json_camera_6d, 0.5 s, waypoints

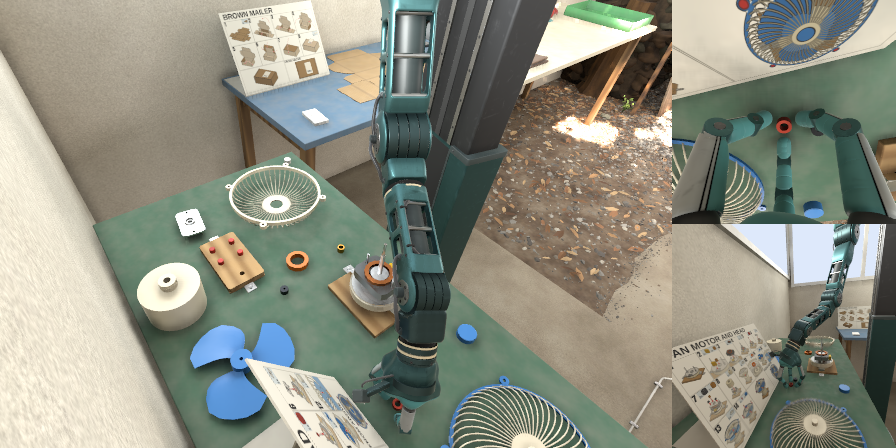R 112 318 664, -5 72 69, 8 -69 72, 33, tips 0 -25 153, 21 12 152, -21 12 152. Base. Camera 1479, 5 -72 -69
{"arm": {"position": [0.112, 0.318, 0.664], "rotation": [-0.995, -0.093, 0.026, 0.083, -0.686, 0.723], "gripper": 0.033, "thumb": [0.000, -0.025, 0.153], "index": [0.021, 0.012, 0.152], "middle": [-0.021, 0.012, 0.152]}, "base": [0.000, 0.000, 0.000]}

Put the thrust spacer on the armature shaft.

{"arm": {"position": [0.112, 0.319, 0.666], "rotation": [-0.995, -0.094, 0.026, 0.083, -0.688, 0.721], "gripper": 0.023, "thumb": [0.000, -0.020, 0.153], "index": [0.017, 0.010, 0.152], "middle": [-0.017, 0.010, 0.152]}, "base": [0.000, 0.000, 0.000]}
